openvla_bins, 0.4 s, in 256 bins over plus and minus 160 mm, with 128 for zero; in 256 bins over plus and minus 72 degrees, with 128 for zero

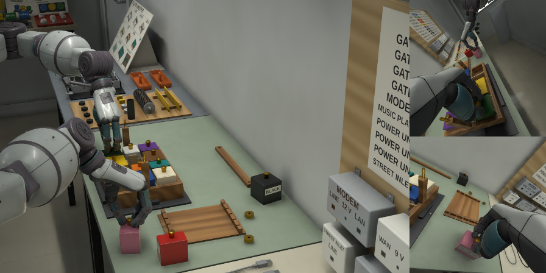R -185 200 1492, 2 92 40, 100 -3 2, 9, tips 22 41 153, 34 70 155, 9 70 155. L -292 24 1854, 3 91 41, -47 -35 81, 15, tips 22 -39 154, 34 -75 155, 9 -75 155. Base. Camera 1708, -2 -92 -40

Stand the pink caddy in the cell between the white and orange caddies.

128 128 128 128 128 128 0 128 131 127 128 127 127 128 127 127 149 75 112 128 117 123 88 128 134 128 128 122 127 128 121 128 128 128 128
